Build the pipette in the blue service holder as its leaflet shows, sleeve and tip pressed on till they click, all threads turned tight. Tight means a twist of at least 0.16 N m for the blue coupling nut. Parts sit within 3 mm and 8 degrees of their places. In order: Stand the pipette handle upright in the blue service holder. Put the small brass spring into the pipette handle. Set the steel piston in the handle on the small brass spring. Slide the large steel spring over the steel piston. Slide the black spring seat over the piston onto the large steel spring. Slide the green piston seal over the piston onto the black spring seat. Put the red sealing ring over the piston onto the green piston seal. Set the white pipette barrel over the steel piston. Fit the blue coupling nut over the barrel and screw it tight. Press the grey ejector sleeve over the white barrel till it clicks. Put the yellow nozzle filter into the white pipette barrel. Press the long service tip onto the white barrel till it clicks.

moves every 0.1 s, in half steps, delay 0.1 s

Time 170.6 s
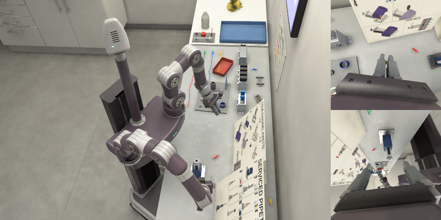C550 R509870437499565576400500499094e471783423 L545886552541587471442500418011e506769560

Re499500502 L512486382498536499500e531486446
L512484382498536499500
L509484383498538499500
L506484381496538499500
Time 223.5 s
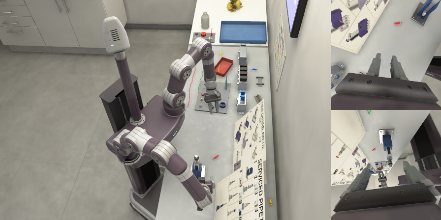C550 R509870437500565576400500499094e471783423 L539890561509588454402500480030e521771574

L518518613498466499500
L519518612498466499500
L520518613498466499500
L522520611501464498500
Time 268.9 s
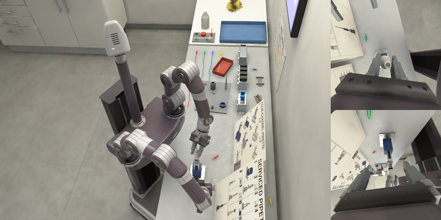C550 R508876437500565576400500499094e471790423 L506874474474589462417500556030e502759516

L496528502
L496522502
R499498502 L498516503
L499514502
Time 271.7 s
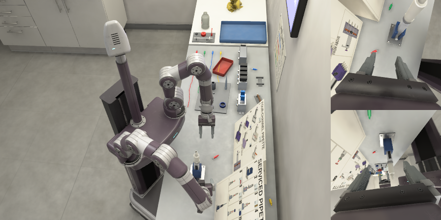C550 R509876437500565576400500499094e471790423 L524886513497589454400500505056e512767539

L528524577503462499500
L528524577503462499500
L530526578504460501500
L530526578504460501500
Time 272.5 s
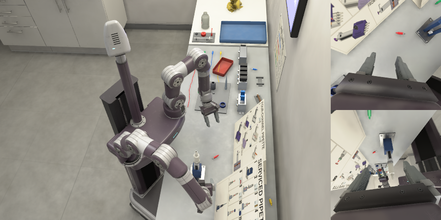C550 R509876437500565576400500499094e471790423 L537897544520589460412499453056e515777561

L527524578503462499500
L527524578502462501500
L528524579502460501500
L527524581502460501500
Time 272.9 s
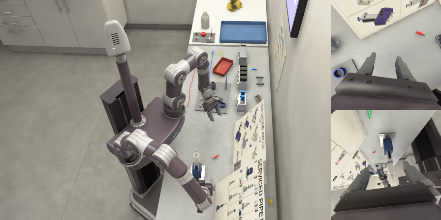C550 R509876437500565576400500499094e471790423 L543902560530590468428499431056e515782570

L527522581503462499500
L527522581503462499500
L527524581502460501500
L526524580502460501500
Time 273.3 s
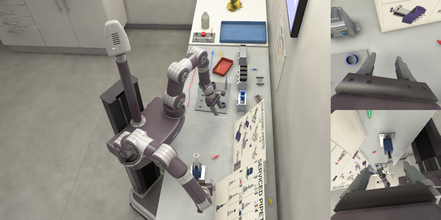C550 R509876437500565576400500500094e471790423 L549907577537590477449499414056e516788578

L527522578502462501500
L527522578503462499500
L523522573503464499500
L518520563502468501500
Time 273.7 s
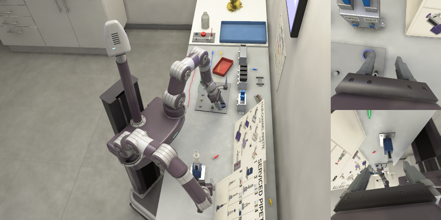C550 R509876437500565576400500500094e471790423 L555912593541590488474499404056e517794584

L514518551502476501500
L510516536503486499500
L505514521503494499500
L501510510
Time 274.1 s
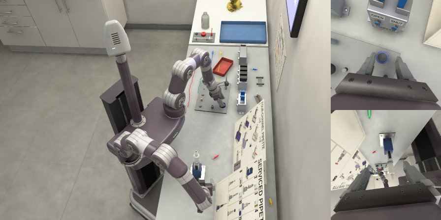C550 R509876437500565576400500500094e471790423 L559917604542591496490500400056e519799587

L499506504
hold
hold
hold
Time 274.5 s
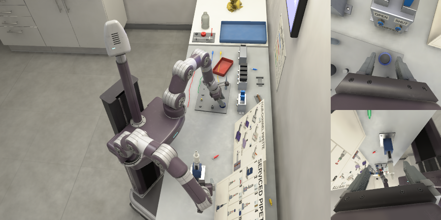C550 R509876437500565576400500499094e471790423 L559919605542591497491500400056e519801588

L497500501
hold
L498504499
L498516499
L498524499
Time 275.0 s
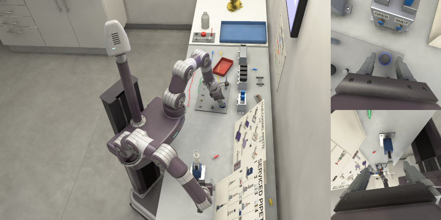C550 R509876437500565576400500499094e471790423 L559919605542591497491500400056e519802588

L497526501
L497522501
L497518501
L498510499
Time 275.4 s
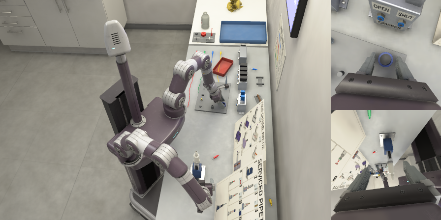C550 R509876437500565576400500499094e471790423 L559925605542591497491500400056e520807589

hold
hold
L497498501500500500476
hold
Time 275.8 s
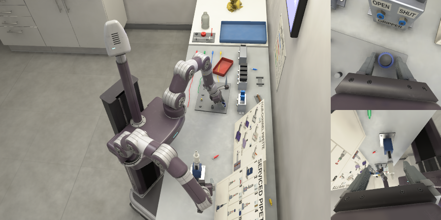C550 R509876437500565576400500499094e471790423 L559926605542591497491500400056e520808589

hold
hold
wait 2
L494474484500508500500
L490452464500518500500
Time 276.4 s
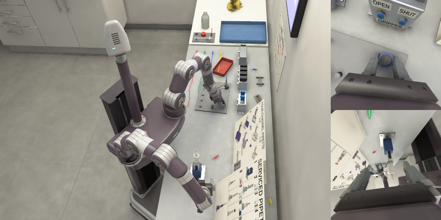C550 R509876437500565576400500499094e471790423 L559926605542591496491500400042e520808589

L487446441500528500500
L480452422498534499500
L480456412498538499500
L478458411497538501500
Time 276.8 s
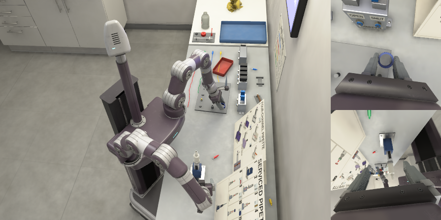C550 R509876437499565576400500499094e471790423 L556916592541591489471501404042e519798584

L478460411497540501500
L477460412498540499500
L477460412498540499500
L476458411497538501500
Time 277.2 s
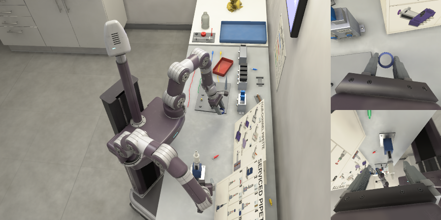C550 R509876437499565576400500499094e471790423 L552908575536591478446501416042e518789576

L476458411497538501500
L474458413498540499500
L472460413498540499500
L472460413497540501500
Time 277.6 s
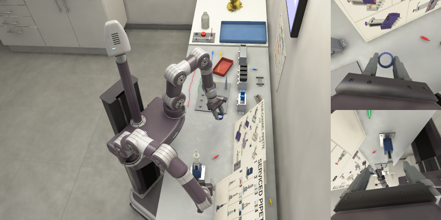C550 R509876437499565576400500499094e471790423 L548900557529591470426501433042e517781566

L470458415497538501500
L468458416497538501500
L464458418498538499500
L463460419498540499500
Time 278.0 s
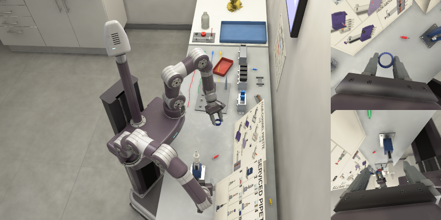C550 R509876437499565576400500499094e471790423 L542891540519591463411501455042e515773556

L461458418497540501500
L460458420499540502500
L459458422499538502500
L456460422497538501500
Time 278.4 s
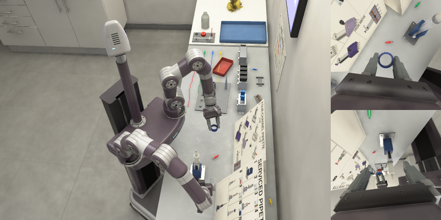C550 R509876437500565576400500499094e471790423 L535883523509591460402501481042e511765545

L455458424497540501500
L454458425497540501500
L453458427497538501500
L453458427497538501500
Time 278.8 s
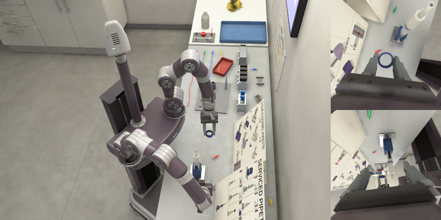C550 R509876437500565576400500499094e471790423 L526875507497591459400501508042e504758536

L452458429497538501500
L452458429499540502500
L452458429499540502500
L453458427499538502500
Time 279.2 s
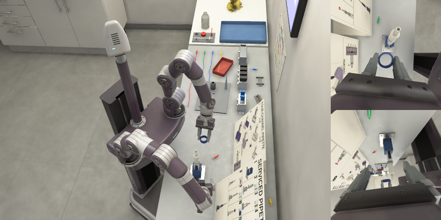C550 R509876437500565576400500499094e471790423 L517867492487591461406501534042e497753530

L457460435497534501500
L460464442496532502500
L466478450496528502500
L474494460499522502500
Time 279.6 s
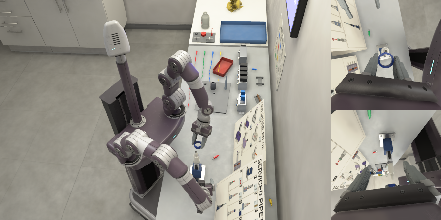C550 R509876437500565576400500499094e471790423 L509860479478591465417501555042e493750527

L483510474499512502500
L492518487
L495516497
L497508501
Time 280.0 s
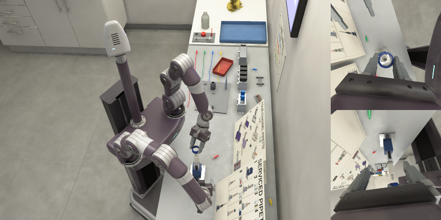C550 R509876437500565576400500499094e471790423 L506862474474590466421500561042e495752522

L498504503
L499504502
hold
hold
